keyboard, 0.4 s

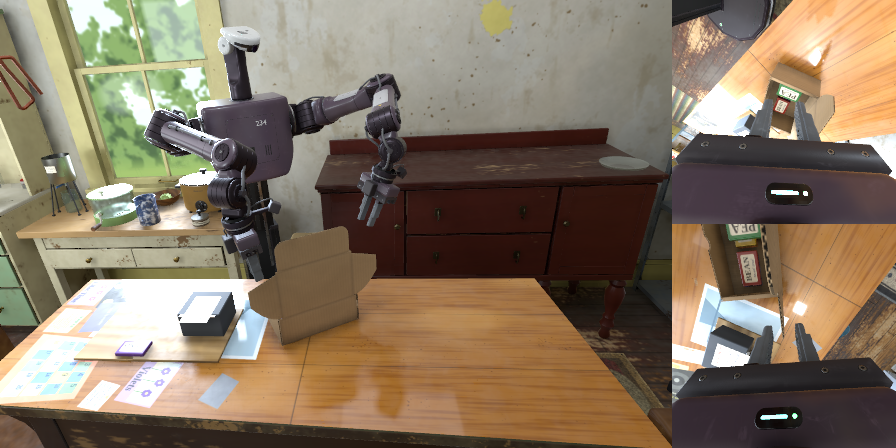R -222 500 828, 13 99 6, 43 0 -90, 28. L 54 486 1061, -37 93 -4, 61 21 -77, 28. Base. Camera 743, -3 42 91, 100 7 0

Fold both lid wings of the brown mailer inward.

L> d14 r17 s18 k3 e10 l10
